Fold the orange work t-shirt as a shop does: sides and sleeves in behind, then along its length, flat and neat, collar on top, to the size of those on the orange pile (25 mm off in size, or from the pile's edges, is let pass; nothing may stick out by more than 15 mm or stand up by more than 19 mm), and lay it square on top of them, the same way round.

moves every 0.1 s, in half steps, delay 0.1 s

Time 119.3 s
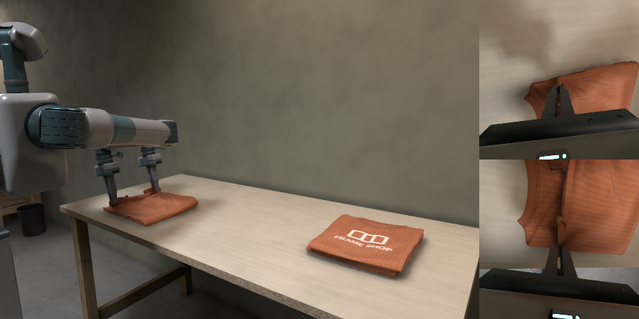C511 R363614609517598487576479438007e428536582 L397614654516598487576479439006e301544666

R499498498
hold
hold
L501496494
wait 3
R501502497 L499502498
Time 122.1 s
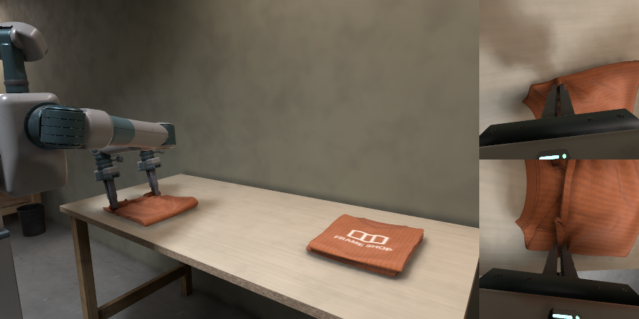C511 R362619610519597485575476439024e424539583 L397619654519597485576476439022e299548665

R492498505500500500506 L492498505500500500506
R488498508 L488496508
R487498509500500500505 L487496509501500502505
R483498511 L485498510
R482498512501500502504 L482498512503500501503
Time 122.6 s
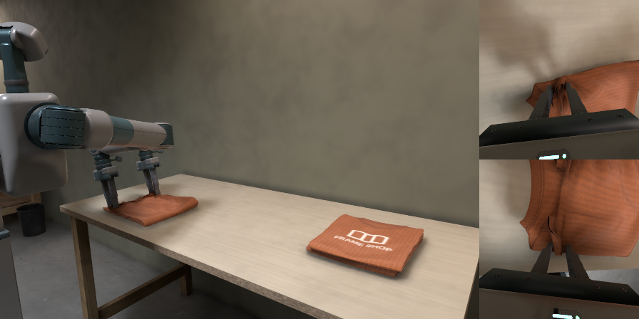C511 R360619612519597485575476439035e421539584 L394619656519597485576476439035e297547665

R480498513502500503500 L480498513503500501500
R480498513504500502503 L480496513502500503504
R482496512504500502500 L483496511502500503500
R485496510505500504504 L485494510503500505503
R488492508 L488492508
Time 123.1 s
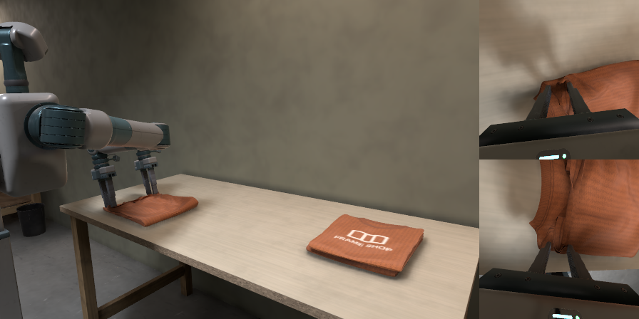C511 R356619615517598486576478439046e419539586 L391619660517598486576478439045e294547666

R492486505503500505503 L490484507505500504503
R493476504504500507500 L492476505506500506500
R495468503507500507500 L492468503507500507503
R496462501507500507500 L496464501505500508500
R499460498507500507504 L501460497505500508500
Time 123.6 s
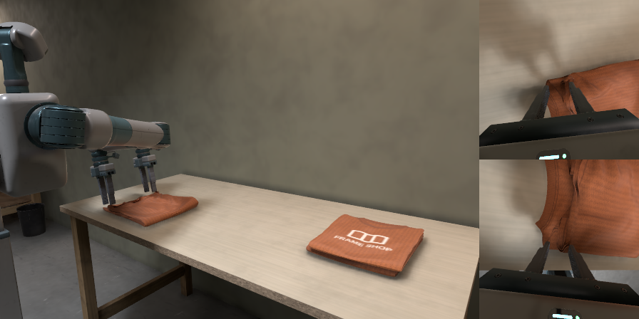C511 R354615616513599490577483438049e421537585 L388615661513599490577483438051e295543667

R505460492505500508500 L505458492505500508500
R513460487505500508500 L513458487508500509504
R522458479505500508500 L522456479508500509500e546468501
R530454473507500507503 L530456473508500509500
R539452468508500509500 L538452466507500510500
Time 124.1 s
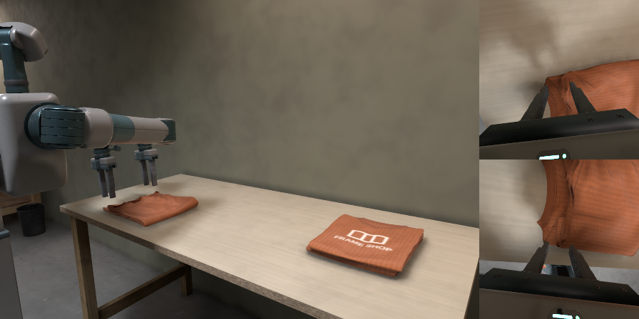C511 R356607615507600494577491437056e429533582 L391607659507600495578491438055e302537667

R541454464507500507500 L539452465505500508500
R530466473504500507500 L530464473
hold
L503492493501500502500
hold
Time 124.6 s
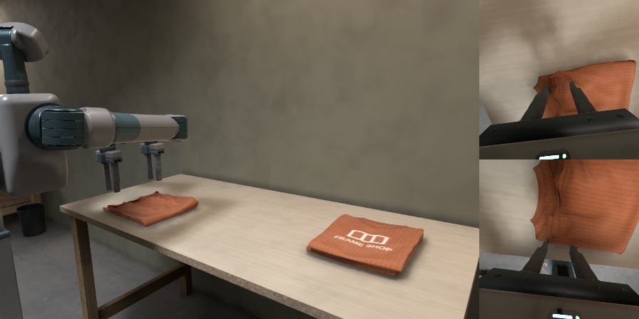C511 R363600610502600498578497437056e438530577 L397600654503600498578496437055e310533666

R501498497 L501498497
hold
R510498489 L511498491500500500503
R519498478 L521498481
R533500467500500500504 L538500470501500502500
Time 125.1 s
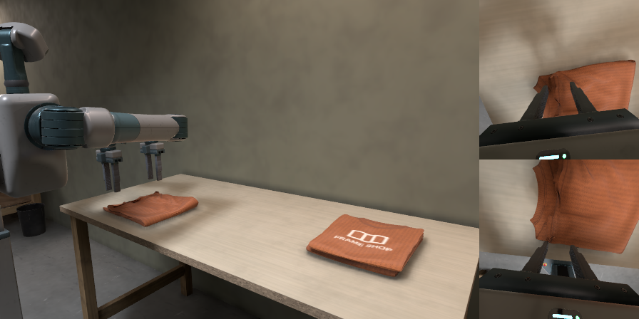C511 R363600609502600498578497437056e440530576 L398600654503600498578496437058e312533666

R543500456501500502500 L550500463
R550502448 L560500453503500501503
R557502444501500502500 L565502450503500501500
R559504440501500502504 L569504448
R561506439501500502500 L570506447501500502500
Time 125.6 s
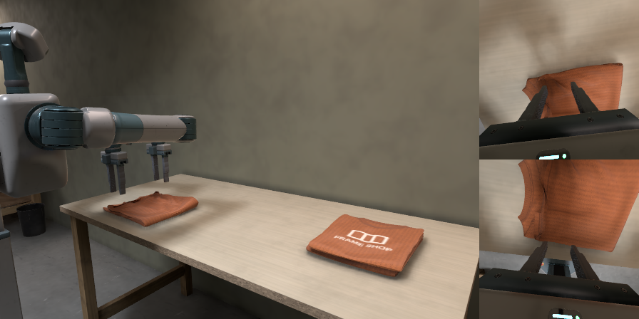C511 R373600600501600499578498437064e451531567 L409600646502600499578498437061e326534661

R562510438501500502500 L572508446502500503504
R564512437501500502500 L572510446e584500457
R562514438 L572512446503500501500
R561514439 L569514448
R557518441500500500503 L565518450
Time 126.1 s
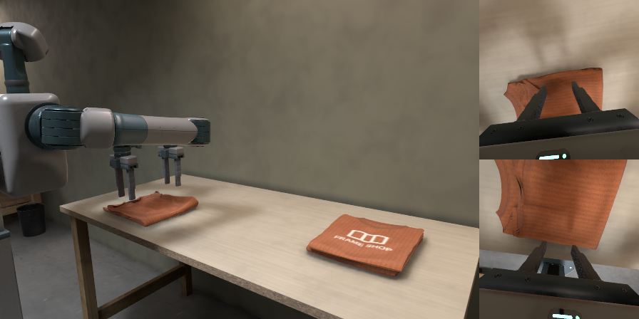C511 R386603587500600500578500437064e465533552 L425603635500600500578500437065e343535653

R557522444 L562522452
R552530447 L560530456
R548538452e536516434 L555536460
R535542463 L542542470
R522542476 L526540481
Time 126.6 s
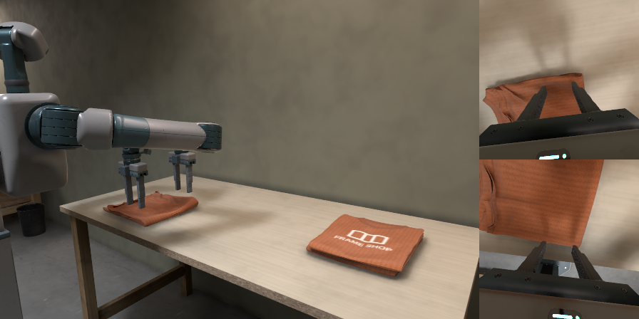C511 R398609576500600500578500437067e474537538 L438609626500600500578500437065e356539643

R510538489 L511538491
R501536497 L501534497
R497532499 L499532498
R497530499 L497530499
R499528498 L497528499
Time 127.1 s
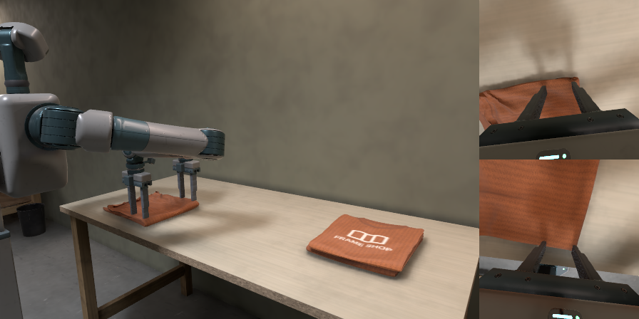C511 R400617574500600500578500437067e474542535 L440617624500600500578500437065e357543641

R499524498500500500497 L497524499
R497520499 L497520499
R497516499 L497518499
R497514499 L497512499
L497508499
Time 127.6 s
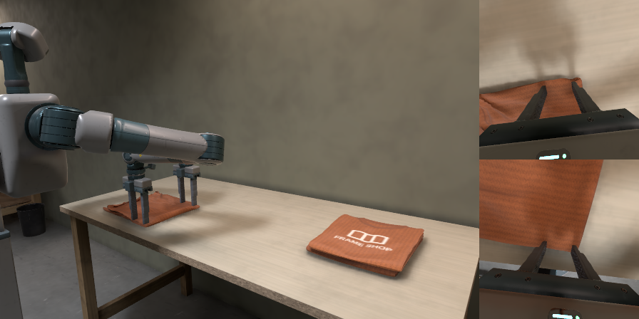C511 R400622574500600500578500437064e474545534 L440622624500600500578500437065e357546640

hold
R499502498500500500503
hold
hold
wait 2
R499494498 L497494499e504490499
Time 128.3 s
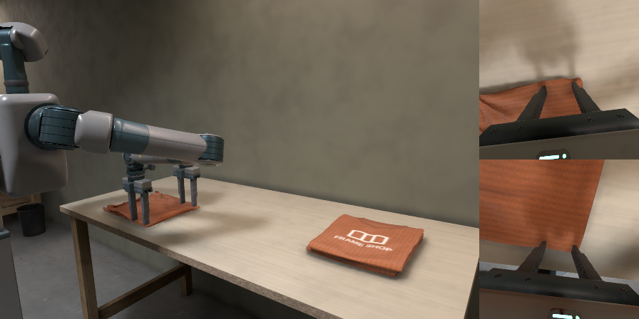C511 R400623574500600500578500437066e474546534 L440622624500600500578500437065e357546640

R499484498 L497482499
R499472498 L497472499
R497464499 L497462499
R497458499500500500497 L497456499
R499456498 L498454497
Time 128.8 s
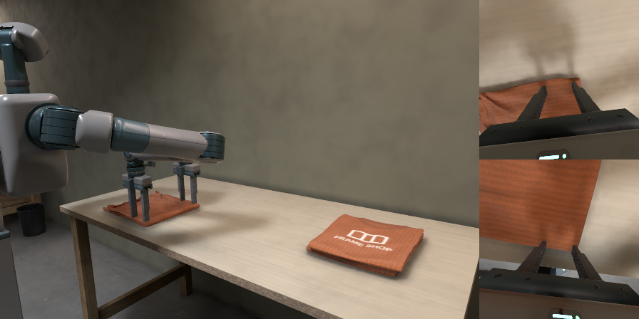C511 R400617574500600500578500437065e474542534 L440617624500600500578500437065e357542641

R508456495e510464493 L504458488
R520458490e516462480 L512458478500500500497
R538462482e525464458 L524462463
R550466474500500500497e530468440 L532464453
R556472473e532470432 L534472447
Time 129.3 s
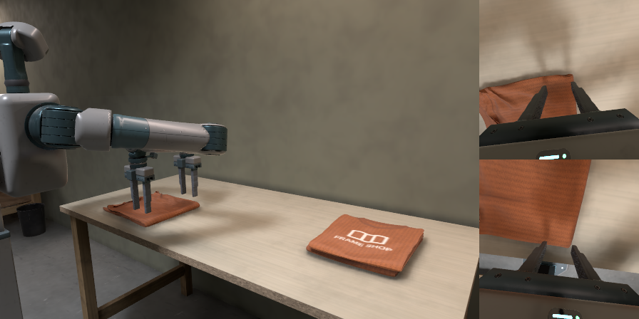C511 R406609572500600500578500437060e478535529 L444609619500600500578500437062e361538639

R552476473 L534476449
R534484483 L521484467
L509490485500500500497
R503496498 L499494496500500500497
hold
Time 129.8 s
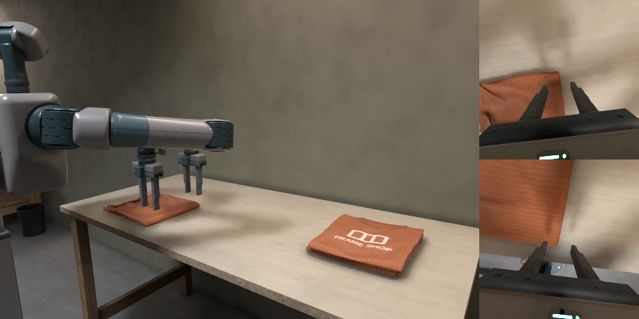C511 R413606568500600501578501437060e482531520 L449606612500600500578500437059e366536634

L497498499
hold
hold
hold
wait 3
R494498502 L496498501
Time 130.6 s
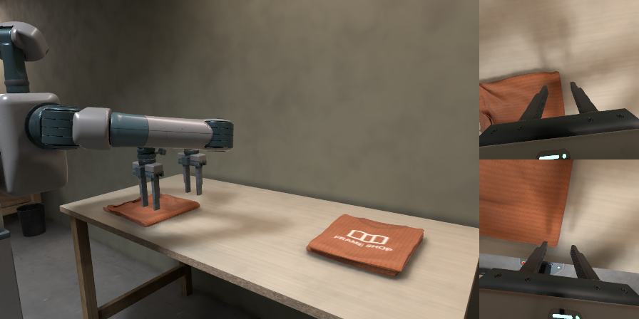C511 R413606568500600500578500437060e482531520 L449606612500600500578500437059e366536633

L494498502
hold
hold
hold
hold
R483500511500500500503 L484498513500500500503
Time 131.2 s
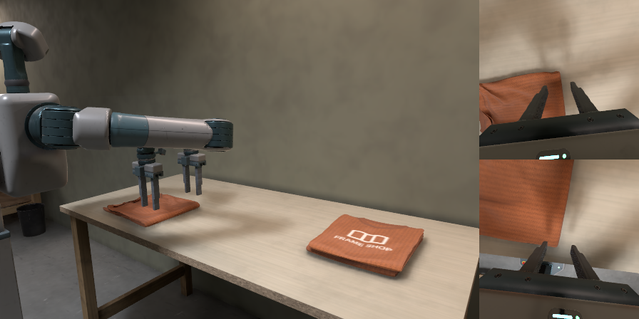C511 R413606569500600500578500437060e482532520 L448606613500600500578500437059e366536634

R468500524500500500505 L469498525500500500507
R450498537 L452498541
R439498545499500498504 L443498549499500498504
R432498549 L437498553
R427498552500500500504e454506590 L432498556500500500503
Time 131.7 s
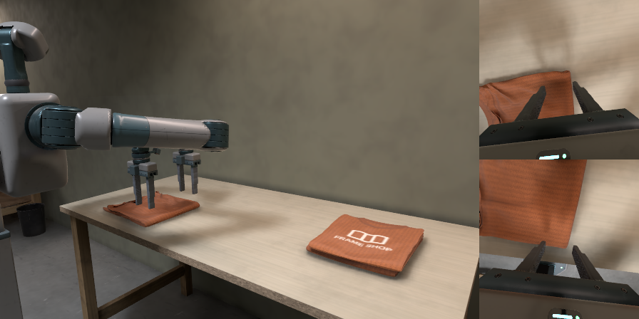C511 R404606576500600500578500437069e476533534 L440606621500600500578500437070e357537642

R423498555e446502593 L427498560
R418498558500500500503 L424498564501500502504
R417498559 L422498567e426496551
R415498560 L420498568e422496549
R415500560 L420498568e424494545
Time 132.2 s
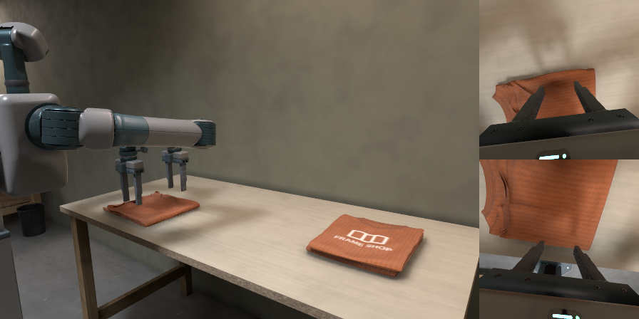C511 R387606588500600499578499437076e463534554 L424606634500600501578500437077e341537654

R415504560503500501505 L421502566500500500504
R415512560 L419512567
R417524559 L421524566
R430532550 L433534555
R447538537 L451538539
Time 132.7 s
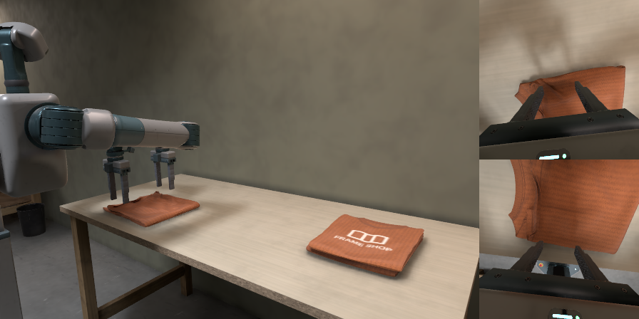C511 R370610601500600499578499437081e447538569 L408610649501600500578500437081e324538662

R472536519 L473538520
R487536506 L490534507
R497534499 L498532501
R499532498 L499532498
R501530497 L499530498500500500500
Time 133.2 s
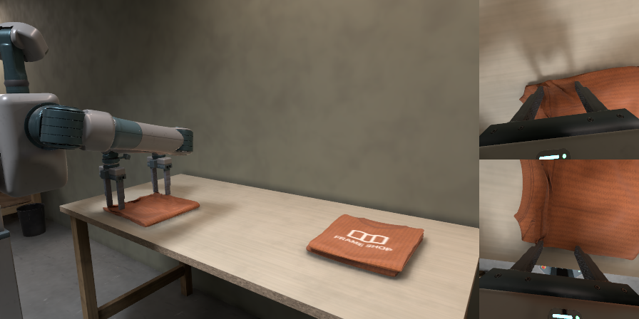C511 R366618604500600500578500437081e443544571 L405618652500600500578500437081e320542662

R499528498 L499528498
R501524497 L501524497
R501520497 L501520497
L499514498
hold
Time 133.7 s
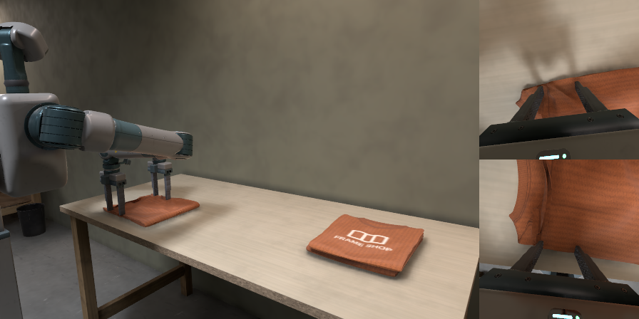C511 R366623604500600500578500437081e443547570 L405622651500600500578500437081e320545661

L499504498
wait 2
R502494499 L499494498
R501484497 L499482498
R502472496 L501472497
R502464496 L502464496
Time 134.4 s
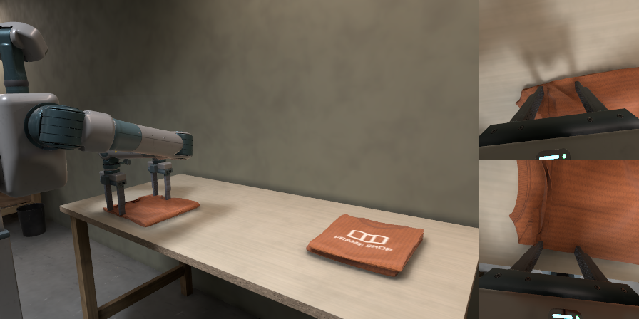C511 R366622604500600500578500437081e443546570 L404622651500600500578500437081e320545661

R502460496 L504460495
R505460492500500500497 L505458492500500500497
R511460488 L511458488
R523460480501500502494e530470483 L520458480501500502494e534474494
R541458468503500505500 L538460463503500505500
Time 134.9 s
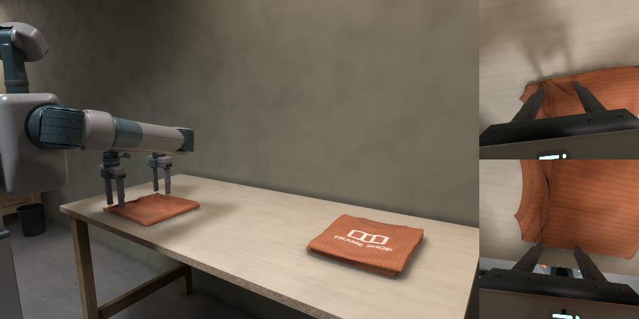C511 R367614603500600500578500437072e446540570 L406613650500600500578500437072e322540662

R560460453504500507490 L556460447505500508491
R581462438505500508500 L576460429508500509500
R592464428508500509492 L586462420509500511491
R594472424509500511500 L590470418509500511500
R591480427508500512494 L587478422509500511495
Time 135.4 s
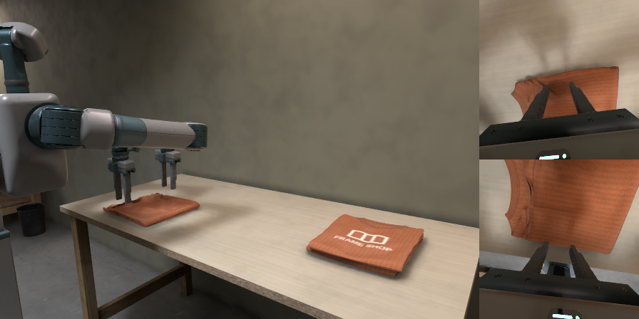C511 R382605592494600505577508437055e465536551 L420605638494600504578507438054e343535653

R582490432507500510500e583494367 L577490428508500509500
R575496439505500508495 L570496435508500509494
R568502444504500507500 L564502441507500507500
R563506450504500507496 L560504446506502506496
R558510453506500506500 L557508448506500506500e573496421
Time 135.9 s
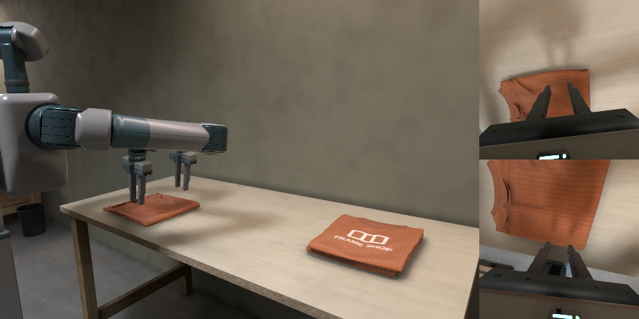C511 R398604580488599510577516438044e478536529 L435604625487599509577516438043e360533640

R554512455506500506496 L552512452506500506497
R549516458504500507500 L548514457508500505500
R544516462503500505500e520502403 L541516461507500503500
R539518468503500505500e514500415 L536516467505500504500
R532516472 L529516471
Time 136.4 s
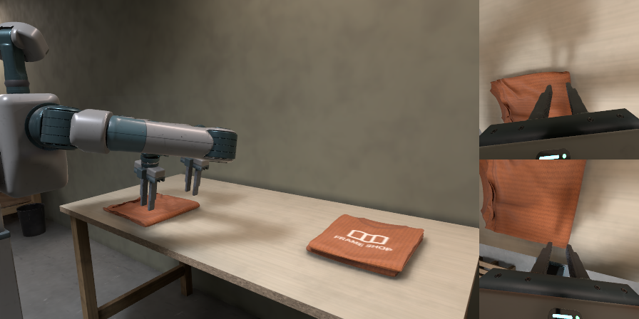C511 R411607570483597514576522439036e485537502 L447607615482597514576523439036e376533621

R520512482504500502500 L519510481
L510504489502502499497
L501500497
hold
hold
